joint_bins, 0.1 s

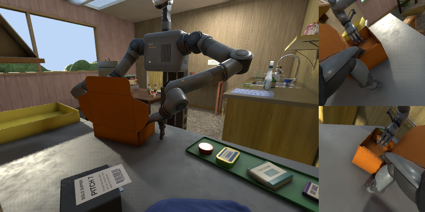R joints 24 28 -28 86 74 -81 -68, 511 -110 17, -4 5 -100, -13 99 5, 53, tips 18 12 123, 27 83 125, 6 79 124, -16 82 121. L joints 28 66 -56 109 97 -42 -51, 449 165 21, -4 -9 -99, -19 98 -9, 71, tips 17 -3 124, 27 -90 125, 6 -91 125, -16 -90 121. Torso joints 721. Base. Camera 966 523 339, -82 -51 -27, -53 85 1

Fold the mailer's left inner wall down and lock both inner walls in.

128 128 128 127 128 128 128 141 128 128 128 128 128 128 128 128 128 128 128 128 127 127 128 126 129 128 126 185 128 128 128 128 128 128 128 128 128 128 128 128 128 128 128 128
